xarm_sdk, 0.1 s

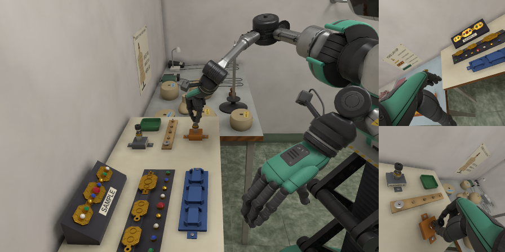R 464 -397 901, -1 0 -100, 33 -94 -1, 5, tips 15 33 124, 16 62 125, 7 44 67, -10 40 59, -21 40 53. L 457 180 992, 0 0 -100, -100 0 0, 96, tips 15 12 123, 21 -106 124, 4 -106 125, -12 -107 122, -28 -104 102. Base. Camera 696 551 1388, -19 -86 -47, -97 24 -5
right.set_servo_cartesian([463.6, -396.8, 901.0, -179.7, 0.5, 19.2])
right.set_gripper_position(41)
right.move_thumb(14.6, 32.9, 124.1)
right.move_index(16.0, 61.5, 125.5)
right.move_middle(6.5, 43.6, 67.4)
right.move_ring(-9.8, 40.3, 59.3)
right.move_little(-21.3, 40.0, 53.5)
left.set_servo_cartesian([457.0, 179.5, 991.9, -180.0, 0.0, -90.0])
left.set_gripper_position(850)
left.move_thumb(15.1, 12.0, 123.1)
left.move_index(21.1, -105.7, 124.2)
left.move_middle(4.0, -106.2, 125.3)
left.move_ring(-12.5, -106.9, 121.5)
left.move_little(-28.1, -104.4, 102.2)
base.move(0.0, 0.0, 0.0)

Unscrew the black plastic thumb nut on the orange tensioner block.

right.set_servo_cartesian([464.8, -396.3, 901.6, -179.5, 0.0, 47.8])
right.set_gripper_position(0)
right.move_thumb(16.9, 50.6, 118.1)
right.move_index(19.4, 42.4, 118.1)
right.move_middle(6.5, 43.6, 64.9)
right.move_ring(-9.9, 41.5, 57.2)
right.move_little(-20.9, 40.1, 52.7)
left.set_servo_cartesian([457.5, 180.1, 992.2, -180.0, 0.0, -90.0])
base.move(-0.1, 0.0, 0.0)
